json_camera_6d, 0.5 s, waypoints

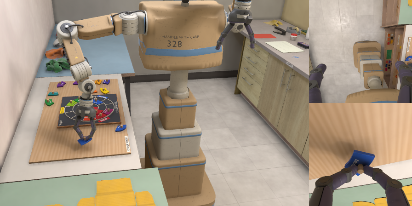R -319 155 1389, -8 98 18, 99 10 -13, 7, tips 0 -12 145, 0 11 146. L 327 -231 1223, -3 87 49, -98 7 -18, 126, tips 0 75 146, 0 -74 147. Base. Camera 897, 3 -87 -49
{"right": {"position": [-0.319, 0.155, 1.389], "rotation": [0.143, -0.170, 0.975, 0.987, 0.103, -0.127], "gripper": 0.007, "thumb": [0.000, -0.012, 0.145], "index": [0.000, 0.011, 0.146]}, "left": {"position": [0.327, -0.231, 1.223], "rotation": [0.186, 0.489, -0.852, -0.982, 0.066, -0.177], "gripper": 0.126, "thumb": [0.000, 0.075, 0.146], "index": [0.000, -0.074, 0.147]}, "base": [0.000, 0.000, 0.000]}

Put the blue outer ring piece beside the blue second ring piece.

{"right": {"position": [-0.322, 0.080, 1.495], "rotation": [-0.359, -0.157, 0.920, 0.929, -0.156, 0.336], "gripper": 0.000, "thumb": [0.000, 0.003, 0.138], "index": [0.000, -0.009, 0.135]}, "left": {"position": [0.327, -0.231, 1.224], "rotation": [0.186, 0.488, -0.853, -0.982, 0.066, -0.177], "gripper": 0.126, "thumb": [0.000, 0.075, 0.146], "index": [0.000, -0.074, 0.147]}, "base": [0.000, 0.000, 0.000]}
